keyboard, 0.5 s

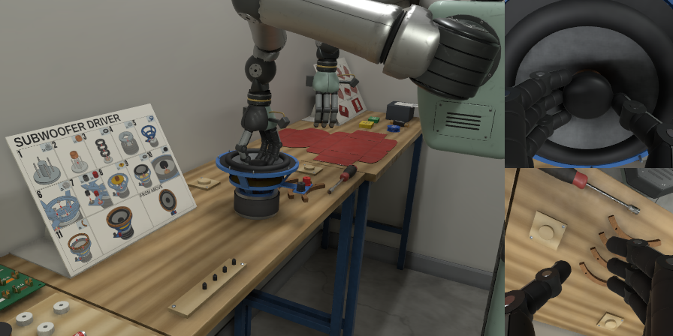R 222 332 1446, 0 100 -1, 3 -1 -100, 36, tips 0 -27 145, 23 26 147, 0 26 147, -23 26 146. L 24 389 1203, 0 100 -1, -75 -1 -66, 46, tips 0 31 145, 23 -25 146, 0 -33 147, -23 -25 145. Base. Camera 1380, 1 32 95, 100 -3 0

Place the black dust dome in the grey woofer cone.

L> f7 w1 q1 x15 thumb 0 6 1 middle 0 -7 2
